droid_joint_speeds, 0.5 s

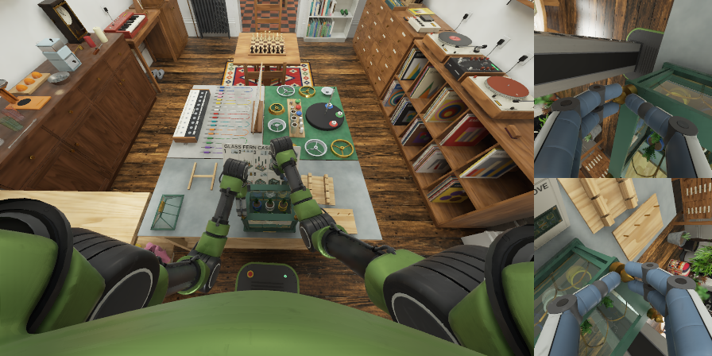R joints -22 22 80 1 -101 139, 528 -101 224, -29 -55 -78, -35 -70 62, 6, tips 0 -11 144, 12 11 146, -12 12 146. L joints -13 1 109 -1 -108 -160, 366 126 225, -62 -7 -78, 78 10 -62, 5, tips 0 11 144, 12 -10 146, -12 -11 146. Torso joints 816. Base. Camera 102 6 986, 51 3 -86, 5 -100 0

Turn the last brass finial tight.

[0.12, 0.07, -0.11, -0.02, 0.05, 0.66, 1.00, 0.000, 0.000, 0.000, 0.000, 0.000, 0.000, 0.000, 0.000, 0.000, -0.01, 0.01, -0.01, 0.01, -0.01, -0.06, 0.99, 0.000, 0.000, 0.000, 0.000, -0.003, -0.001, 0.000, 0.000, 0.000, 0.000, 0.000, 0.000, 0.000]
